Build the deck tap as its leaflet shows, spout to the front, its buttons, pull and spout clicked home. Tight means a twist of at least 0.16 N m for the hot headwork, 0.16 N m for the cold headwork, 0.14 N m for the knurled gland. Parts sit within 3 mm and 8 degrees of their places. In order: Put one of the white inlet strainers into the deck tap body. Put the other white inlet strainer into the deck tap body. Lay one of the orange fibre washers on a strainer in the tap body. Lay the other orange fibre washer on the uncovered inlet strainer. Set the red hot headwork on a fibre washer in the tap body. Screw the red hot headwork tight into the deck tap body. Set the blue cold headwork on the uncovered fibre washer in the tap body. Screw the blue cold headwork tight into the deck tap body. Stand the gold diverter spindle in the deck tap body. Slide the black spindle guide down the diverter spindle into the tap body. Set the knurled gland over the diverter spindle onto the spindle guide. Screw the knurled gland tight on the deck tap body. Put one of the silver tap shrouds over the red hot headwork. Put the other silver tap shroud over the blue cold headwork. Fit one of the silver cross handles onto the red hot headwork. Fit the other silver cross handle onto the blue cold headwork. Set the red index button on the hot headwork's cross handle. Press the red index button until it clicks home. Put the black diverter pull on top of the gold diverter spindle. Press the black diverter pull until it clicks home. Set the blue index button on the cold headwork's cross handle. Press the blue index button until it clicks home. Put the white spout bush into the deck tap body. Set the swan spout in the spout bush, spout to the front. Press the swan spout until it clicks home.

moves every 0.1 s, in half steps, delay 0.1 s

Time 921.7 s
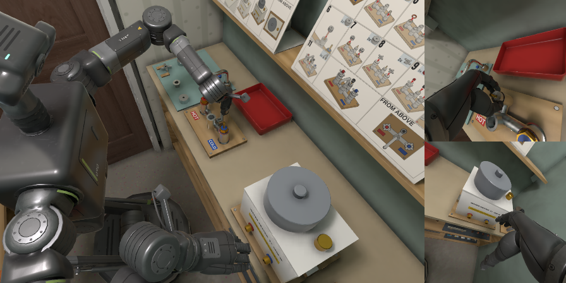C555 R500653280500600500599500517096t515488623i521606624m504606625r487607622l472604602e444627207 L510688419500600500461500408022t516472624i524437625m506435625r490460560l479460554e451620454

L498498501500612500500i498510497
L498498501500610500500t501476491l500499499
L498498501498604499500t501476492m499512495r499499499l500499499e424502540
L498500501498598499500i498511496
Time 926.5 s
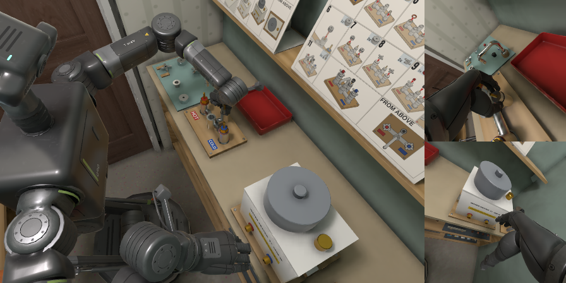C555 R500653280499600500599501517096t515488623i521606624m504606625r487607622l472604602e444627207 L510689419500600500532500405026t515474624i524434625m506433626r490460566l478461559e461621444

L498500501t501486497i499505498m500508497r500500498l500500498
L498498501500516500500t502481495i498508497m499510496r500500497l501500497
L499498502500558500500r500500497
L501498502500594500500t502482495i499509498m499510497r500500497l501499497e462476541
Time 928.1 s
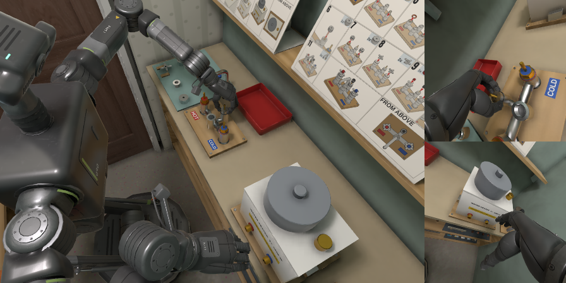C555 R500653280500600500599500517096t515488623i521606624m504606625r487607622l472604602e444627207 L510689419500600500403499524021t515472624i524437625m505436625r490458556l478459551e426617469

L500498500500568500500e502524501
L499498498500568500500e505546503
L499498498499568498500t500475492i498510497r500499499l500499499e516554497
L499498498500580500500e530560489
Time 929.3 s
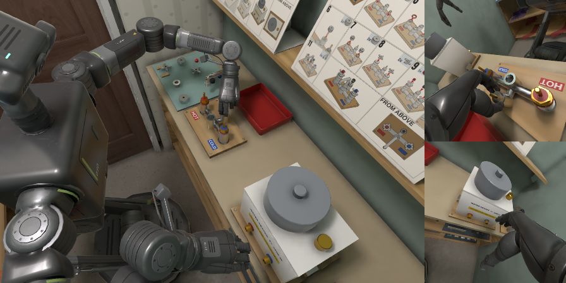C555 R500653280499600500599500517096t515488623i521606624m504606625r487607622l472604602e444627207 L509689419501600499513501599025t516475625i523436625m505435625r490457555l478458550e442633461

Lt499502499i500496500m500496500
Lt499503499i500495500m500495500r500502504l501502504
Li500496500m501496500r500501504l501503504
L498498501500486500500t500501500i501497500r500502507l500501504
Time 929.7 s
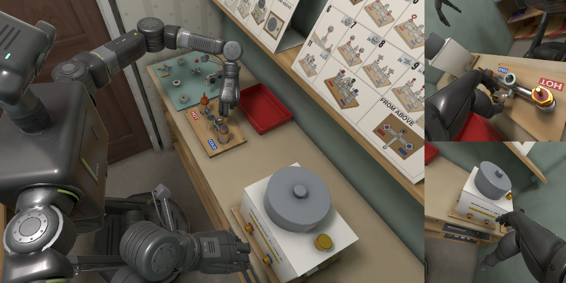C555 R500653280499600500599500517096t515488623i521606624m504606625r487607622l472604602e444627207 L510689419500600500514500599032t515478624i523432625m505431625r490458556l478459551e443633461

L498498501500446500500t500499500r500501504l500501502
L498500501500408500500l500500502e430486544
L498498501500392500500r500500502
L498496501500394500500l500500502e433470533
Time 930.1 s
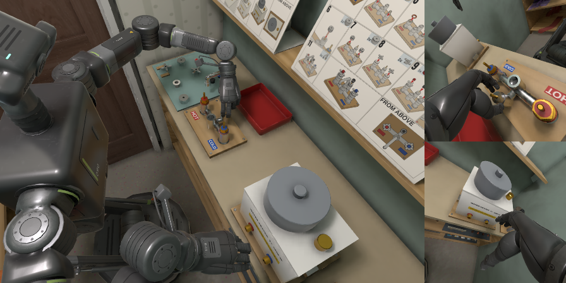C555 R500653280499600500599501517096t515488623i521606624m504606625r487607622l472604602e444627207 L510689419500600501481499598035t515478624i524429625m506429625r490460562l478461556e436632465

L499496498499406498500r500500502
L499498498499418498500r500500502l500500502
L499500498500426500500
L502498499500426500500l501500502e489478505
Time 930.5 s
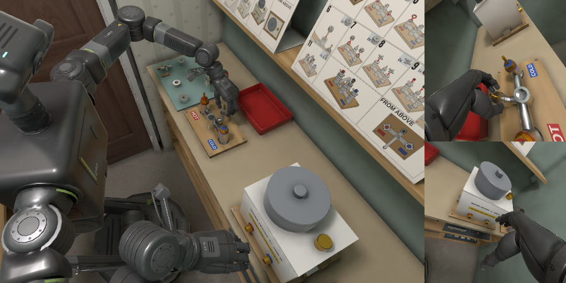C555 R500653280499600500599500517096t515488623i521606624m504606625r487607622l472604602e444627207 L510689419499600501424499565034t515478624i524429625m506429625r490460565l478461558e425627470

L502498499499426498500
L501498502499424498500
L501496502500418500500
L501498502500410500500e544496480
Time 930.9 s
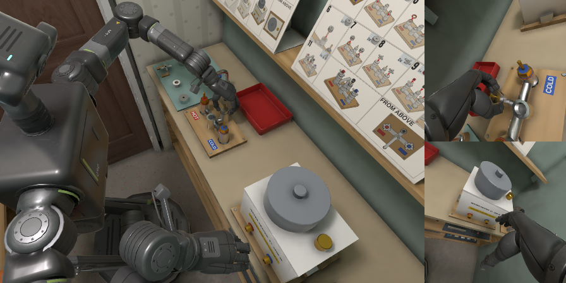C555 R500653280500600500599500517096t515488623i521606624m504606625r487607622l472604602e444628207 L510689419500600500401500512034t515478624i524429625m506429625r490460566l479461560e425625470

L502498501502402499500
L502498501502394499500
L502500501500388500500e589502448
L501500502500386500500
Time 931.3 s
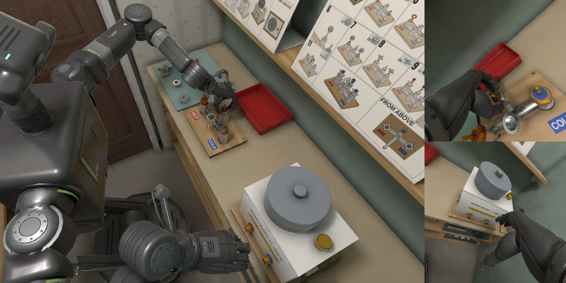C555 R500653280500600500599500517096t515488623i521606624m504606625r487607622l472604602e444627207 L510689419500600500411500454034t515478624i524429625m506429625r490460566l479461560e435625466

L499498502502386501500
L496500501501384504500e578504435
L498500499501386504500t500496500i500504500m500505500e574476427
L498498501501384502500e563468431
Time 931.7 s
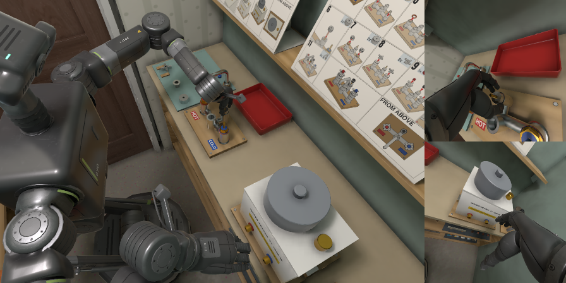C555 R500653280499600500599500517096t515488623i521606624m504606625r487607622l472604602e444627207 L510689420501600499481500402034t515478624i524429625m506429625r490460566l479461560e455624451

L498496501501408502500i500504500m500505500
L496498501501452502500t500497500i500504500m500505500
Lt500497500i500504500m500501499
Lt500502500i500504500m500500499
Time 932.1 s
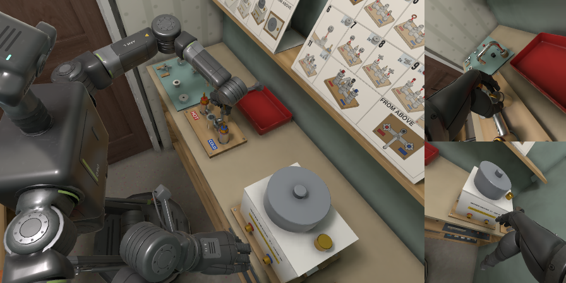C555 R500653280499600500599500517096t515488623i521606624m504606625r487607622l472604602e444627207 L510689420500600500531500405026t515474624i524434625m506433626r490460566l479461560e460623444

Li500505500
Lt500495499i499502499m500503499
L498498501500522500500t501485497i498506498m500507498r500500498l500500498
L500498500498566501500t501485497m500507498r500500497e476480526
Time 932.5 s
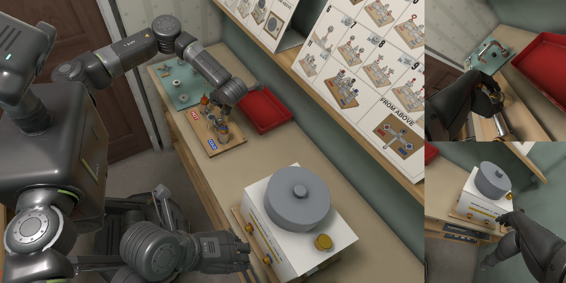C555 R500653280499600500599500517096t515488623i521606624m504606625r487607622l472604602e444627207 L510689420500600500530500405024t515474624i524436625m506434625r490460566l479461560e461623444

L500498500498600501500t501484496i499508498m500508498l501500497
L498498501499612498500t501484495i499509497m500509497r500500497
L498498501499612498500t501481494i499510497m500510496r500500497l501500498e436486559
L500498500500612500500t501478493i499511497m499510496l500500498
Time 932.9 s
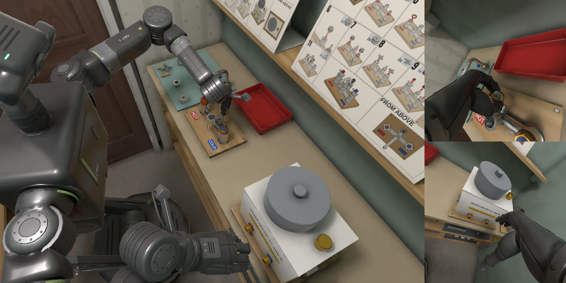C555 R500653280499600500599500517096t515488623i521606624m504606625r487607622l472604602e444627207 L510689419500600500455500411022t516473624i524437625m507435625r491460562l479461556e450619455

L499498498500614500500t501476492i498511496m499511495r500500497l500500498e417494563
L498498499499614498500m499511496l500500498
L498498501498608499500r499499497l500499498e416500548
L498498501498600501500l500499498
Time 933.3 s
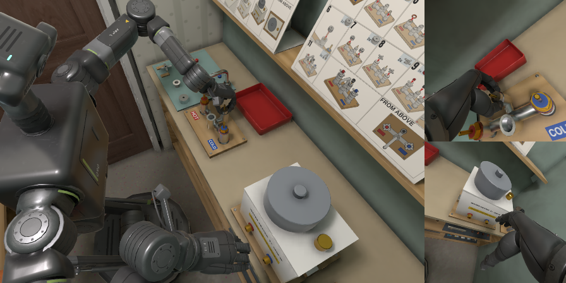C555 R500653280499600500599500517096t515488623i521606624m504606625r487607622l472604602e444628207 L510689419500600500405500469021t516472624i523437625m505435625r490460558l479460553e433618466

L498498501498592501500
L498498501498582501500
L500498500498572499500t500477492r500499499l500499499e480494508
L500498500498566499500
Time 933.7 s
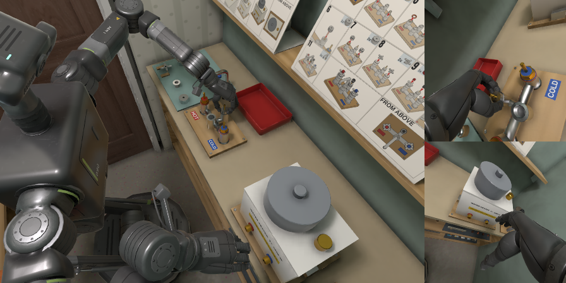C555 R500653280500600500599500517096t515488623i521606624m504606625r487607622l472604602e444627207 L510689419499600500402499522021t516472624i523437625m505435625r490459557l478459552e426619469

L500498500500566500500
L500498500500568500500r500498499e506528500
L500498500500568500500e507548502
L500498500499572498500e516558497
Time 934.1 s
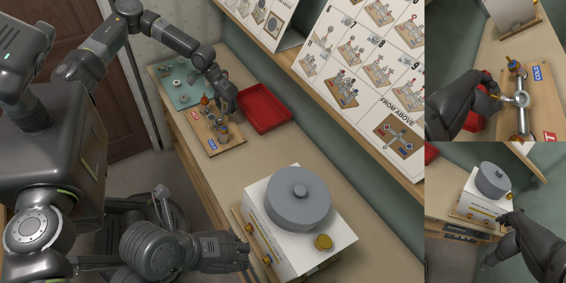C555 R500653280500600500599500517096t515488623i521606624m504606625r487607622l472604602e444627207 L509689419499600501422499563021t516473624i523437625m505435625r490457556l478458551e425620470

L500498500499586498500e532554488
L500498500498598501500
L500498500498608501500
L500496500500606500500t500482495i499508498m500508497
